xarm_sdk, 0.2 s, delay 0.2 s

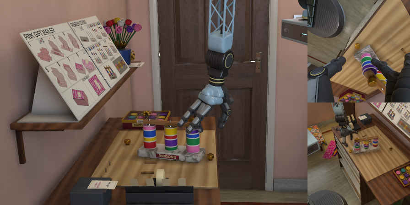R 521 98 157, 11 -12 -99, 89 45 5, 74, tips 0 -50 176, 30 125 157, 0 47 178, -30 125 156. Camera 799 1703 680, -3 -97 -25, -100 5 -4
arm.set_servo_cartesian([520.8, 97.5, 157.4, 177.4, 9.0, 116.1])
arm.set_gripper_position(415)
arm.move_thumb(0.0, -50.5, 176.0)
arm.move_index(30.3, 124.9, 156.6)
arm.move_middle(0.0, 47.1, 178.1)
arm.move_ring(-30.3, 125.1, 156.4)

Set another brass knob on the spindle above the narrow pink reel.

arm.set_servo_cartesian([513.0, 100.4, 101.2, 176.9, 10.3, 140.5])
arm.set_gripper_position(414)
arm.move_thumb(0.0, -50.1, 176.0)
arm.move_index(30.3, 125.0, 156.5)
arm.move_middle(0.0, 47.6, 177.3)
arm.move_ring(-30.3, 125.0, 156.5)
